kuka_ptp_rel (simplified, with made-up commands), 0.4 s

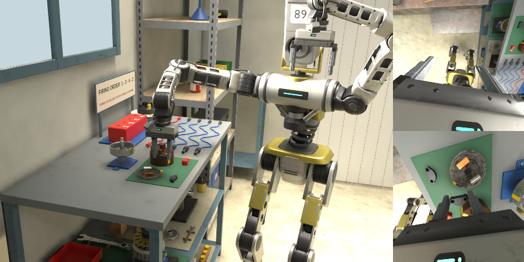R joints 110 57 -121 87 -78 77 10, 482 -359 922, 0 0 -100, 26 -96 0, 43. L joints 157 26 -112 87 148 -105 57, 323 110 1273, 0 0 -100, 0 -100 0, 110. Torso joints 385. Base. Camera 1586 424 1455, -82 -48 -31, -51 86 3

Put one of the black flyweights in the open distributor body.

R: PTP_REL {A1 5.17, A2 3.99, A3 -0.36, A4 -14.98, A5 1.81, A6 8.50, A7 -18.45}
R: GRIP(34.9)
